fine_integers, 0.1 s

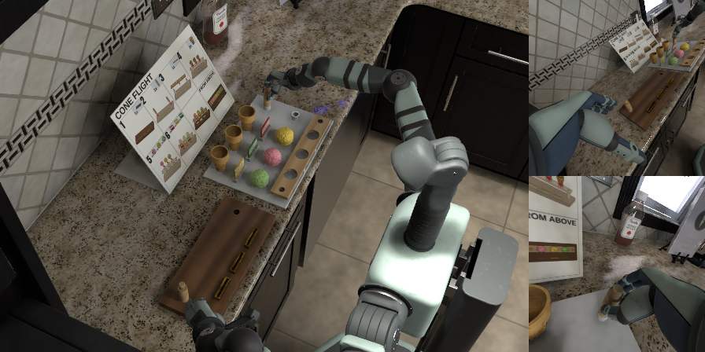R 641 -487 72, 36 28 -89, 63 -78 1, 20, tips 13 22 104, 18 54 105, 3 55 105, -10 52 102. L 382 330 259, -14 -39 -91, -94 33 0, 81, tips 13 10 103, 18 -89 104, 3 -90 105, -11 -90 102. Base. Camera 64 819 1506, 25 -56 -79, -90 -43 2
64134,-48684,7167,-27465,-9788,-6630,1974,1263,2224,10432,1763,5434,10543,289,5482,10536,-1036,5219,10240,38161,33031,25860,16050,-22643,3457,8060,1261,1030,10331,1775,-8901,10426,336,-8950,10525,-1056,-9013,10209,0,0,0

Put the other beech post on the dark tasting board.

64121,-48664,7282,-27466,-9788,-6628,239,1463,4224,9832,1763,4334,10243,389,5082,10336,-1034,5006,10233,38156,33032,25862,16053,-22649,3455,8060,1259,1026,10332,1775,-8897,10428,336,-8946,10526,-1057,-9014,10208,4,4,1
